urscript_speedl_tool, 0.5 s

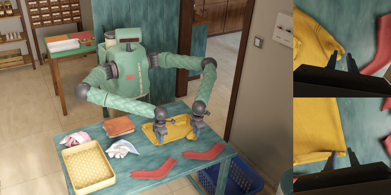R 74 1240 1440, -1 100 1, 44 1 -90, 35. L 315 1233 1489, 0 100 0, 33 0 -94, 29. Base. Camera 1282, 0 54 84, 100 1 0

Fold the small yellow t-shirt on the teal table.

speedl(in_tool([0.001, 0.001, 0.045, 0.00, 0.00, 0.00]), a=5) # right
rq_move(174) # right
speedl(in_tool([0.000, 0.002, 0.052, 0.00, 0.00, 0.00]), a=5) # left
rq_move(188) # left
set_base([0.000, 0.000, 0.000])
